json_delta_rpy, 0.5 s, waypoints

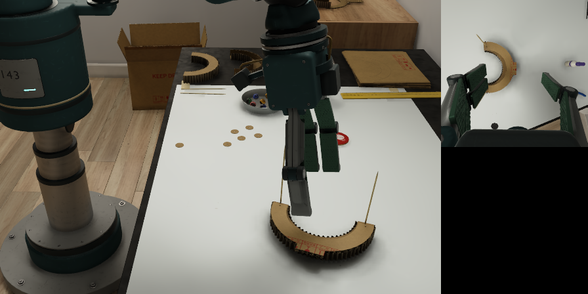R 750 718 152, 18 18 -97, 93 -35 11, 126. Camera 1329 596 589, -84 -2 -54, -3 100 0

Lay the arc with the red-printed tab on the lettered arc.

{"arm": {"position": {"x": -13.6, "y": -38.9, "z": 74.1}, "rotation": {"roll": 12.6, "pitch": -13.5, "yaw": -1.5}, "grip": 1.00}}
